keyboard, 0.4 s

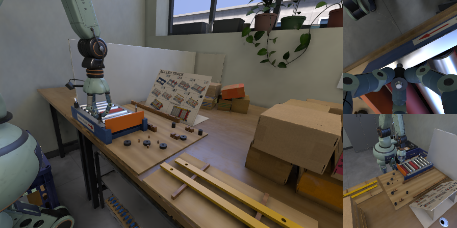R -285 241 613, -1 100 -1, 22 1 97, 14, tips 0 -16 146, 13 7 146, -14 7 146. Base. Camera 1108, 2 34 94, 100 -6 0

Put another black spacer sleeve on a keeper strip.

> f16 x14 thumb 0 -6 3 index 9 4 4 middle -9 5 5
